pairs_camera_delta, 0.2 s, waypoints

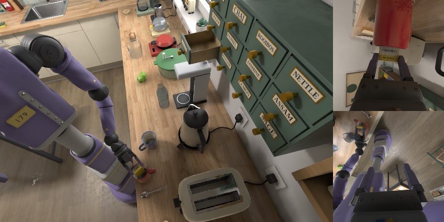R -358 164 311, 10 54 84, -54 74 -41, 68. L -141 268 757, 63 77 6, 72 -62 31, 45. Camera 886, -10 -54 -84

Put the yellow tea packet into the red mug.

R: position x=+0 y=+0 z=+0 | L: position x=+1 y=+7 z=+10 rotation rx=+0.1 ry=-0.1 rz=+0.1 grip=-2
